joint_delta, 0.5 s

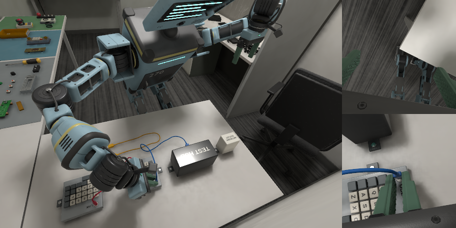R joints 126 62 -98 79 -56 68 114, 593 -359 51, 14 55 -83, 97 -26 -1, 10. L joints 157 45 -83 104 122 -111 67, 429 216 311, 0 0 -100, 0 -100 0, 110. Torso joints 297. Base. Camera 776 -466 628, -53 44 -73, 58 81 8

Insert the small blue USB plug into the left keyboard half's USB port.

R483497497496496488492490 L500499500499500500500500
